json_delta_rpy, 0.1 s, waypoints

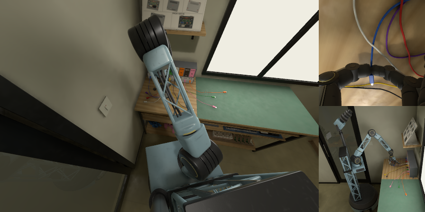R 690 -13 816, 5 -13 -99, 100 8 4, 0, tips 0 -13 158, 30 113 166, 0 7 161, -30 115 165. Base. Camera 11 189 1626, 56 -12 -82, -21 -98 0

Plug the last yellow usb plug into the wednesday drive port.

{"arm": {"position": {"x": -3.4, "y": 1.5, "z": 0.0}, "rotation": {"roll": 0.3, "pitch": 0.0, "yaw": -3.5}, "thumb": {"thumb_x": 0.0, "thumb_y": 3.4, "thumb_z": -1.8}, "index": {"index_x": 0.0, "index_y": 0.6, "index_z": -0.4}, "middle": {"middle_x": 0.0, "middle_y": -5.3, "middle_z": -2.7}, "ring": {"ring_x": 0.0, "ring_y": 3.6, "ring_z": -3.2}}, "base": {"forward": -0.1, "left": 0.0, "turn_left": 0.0}}
